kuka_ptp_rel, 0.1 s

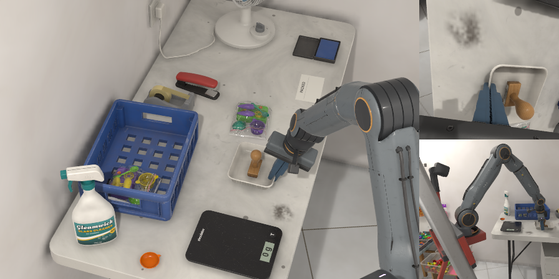R joints 10 30 113 24 21 15, 689 -67 762, 32 9 -94, 67 68 30, 1. Torso joints 507. Camera -367 701 2219, 62 -33 -71, -46 -89 1

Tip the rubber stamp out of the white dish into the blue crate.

PTP_REL {A1 0.00, A2 -1.94, A3 -0.24, A4 -1.85, A5 1.99, A6 2.01}
GRIP(0.4)
